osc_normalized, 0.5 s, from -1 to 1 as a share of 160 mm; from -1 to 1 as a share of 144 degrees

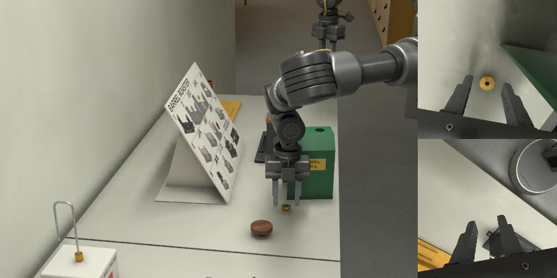R 442 -270 242, 0 0 -100, -88 48 0, 31. L 382 380 30, 0 0 -100, -94 -34 0, 44. Base. Camera 5 1678 754, 38 -84 -38, -91 -41 -3

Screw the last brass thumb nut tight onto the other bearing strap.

[0.000, 0.000, 0.000, 0.000, 0.000, 0.000, 0.44, -0.001, 0.001, -0.079, 0.000, 0.000, 0.000, 0.20, 0.000, 0.000, 0.000]
